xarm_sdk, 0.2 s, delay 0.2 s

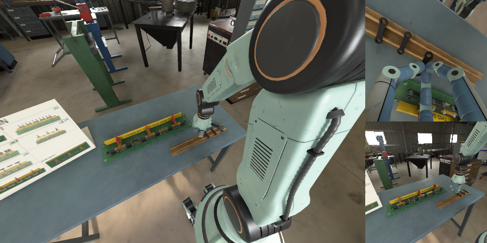R 316 -80 79, 1 0 -100, 1 100 0, 0, tips 0 -11 146, 6 3 146, -6 3 146. Base. Head -28 52. Camera 40 175 643, 54 -29 -79, -47 -88 0
arm.set_servo_cartesian([316.1, -80.4, 78.5, -179.9, 0.4, 179.3])
arm.set_gripper_position(1)
arm.move_thumb(0.0, -11.1, 145.9)
arm.move_index(6.1, 3.0, 146.1)
arm.move_middle(-5.8, 3.0, 146.0)
base.move(0.0, 0.0, 0.0)
head.move(-28.0, 52.0)

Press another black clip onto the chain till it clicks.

arm.set_servo_cartesian([346.1, -26.7, 87.8, -180.4, 1.5, 162.5])
arm.set_gripper_position(0)
arm.move_thumb(0.0, -5.1, 142.7)
arm.move_index(-2.2, -1.3, 141.5)
arm.move_middle(2.4, -1.8, 140.5)
